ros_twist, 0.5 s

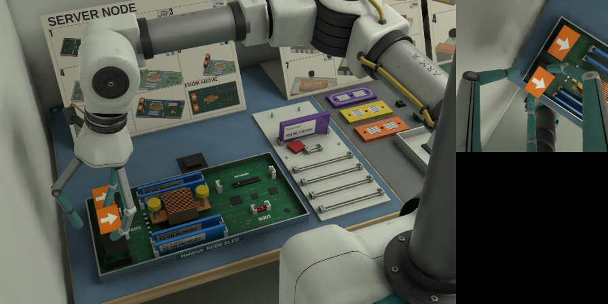R 420 282 945, 0 23 -97, 2 -97 -23, 60, tips 0 -33 199, 34 18 200, -34 17 200. Camera -167 242 1575, 71 -23 -66, -33 -94 -2

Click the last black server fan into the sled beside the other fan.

twist: {linear: {x: 0.002, y: 0.002, z: -0.001}, angular: {x: 0.00, y: 0.00, z: 0.00}}
gripper: {position: 0.045}
thumb: {thumb_x: 0.000, thumb_y: 0.000, thumb_z: 0.000}
index: {index_x: -0.019, index_y: -0.005, index_z: -0.007}
middle: {middle_x: 0.016, middle_y: -0.001, middle_z: -0.007}
